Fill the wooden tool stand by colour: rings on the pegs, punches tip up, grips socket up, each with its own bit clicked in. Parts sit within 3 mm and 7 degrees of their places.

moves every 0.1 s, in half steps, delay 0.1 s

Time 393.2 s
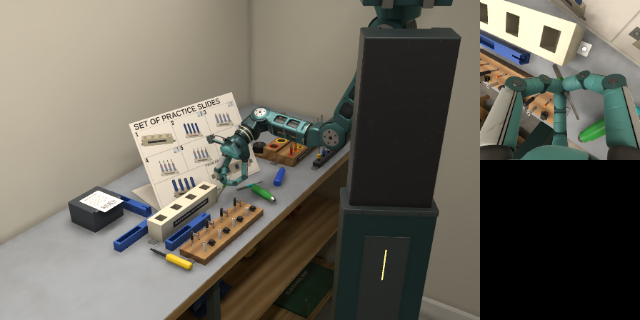C527 R480711618466589469567545559002t500497639i511507638m489506638e566665609

hold
Ri489494492
R498496501501498502500i489494492
R493470504506496508500
R487438511512492516500
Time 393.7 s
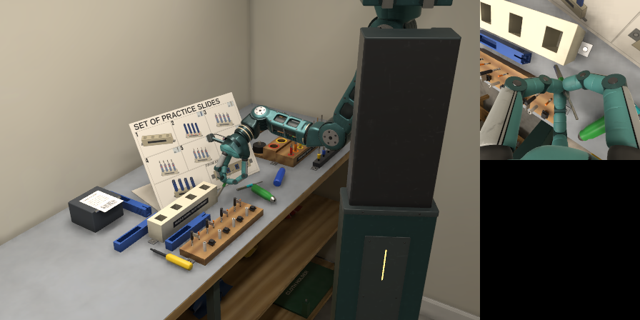C527 R480710618466589470566546560002t500497639i511507638m489506638e566665609

R481406517519488522500
R480386526526484526500
R482380541529486523500
R490386557531490517500
R501404577531496509500t500508494i489495491m512494491
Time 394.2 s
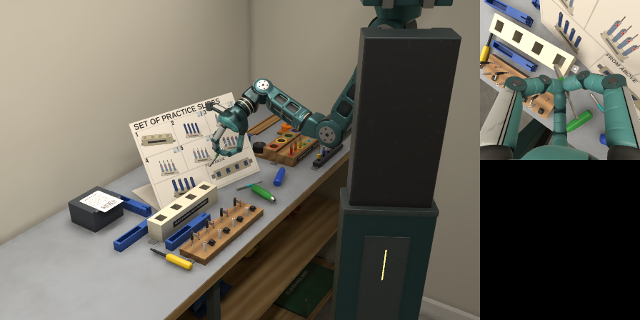C527 R475685625452586483550542576002t500497639i511507638m489506638e564664612

R514422593531502500500
R529446606527508491500i488495491m512495491
R542468611523514484500
R553488614517520478500i488495491m512495491
R563504609511524476500i488495491m512495491
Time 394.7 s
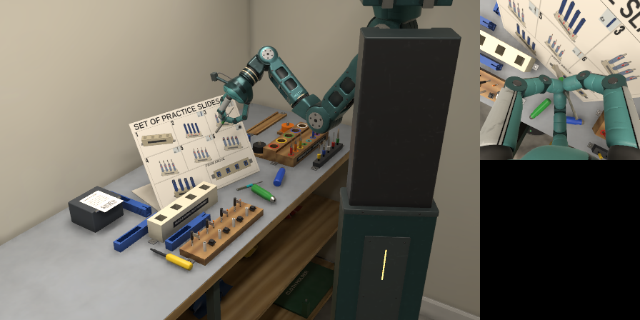C527 R482669652456590507556521581002t500497639i511507638m489506638e558657623

R571514605507526475500i488495491m512495491
R578522599506528472500i488495491m512495491
R584528592502530471500t500507495i488495491m512495491
R589532585499532473500i488495491m512495491
R592538580497534474500i488495491m512495491
